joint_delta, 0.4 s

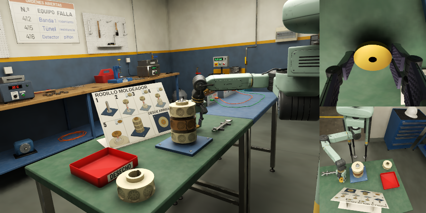R joints 64 94 -88 110 -101 83 -116, 760 -95 835, 28 -9 -96, 30 95 0, 56. Torso joints 618. Base. Camera -29 759 1213, 77 -60 -22, -63 -77 -8

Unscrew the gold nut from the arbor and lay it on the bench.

R448512521364622585516490 B500500500
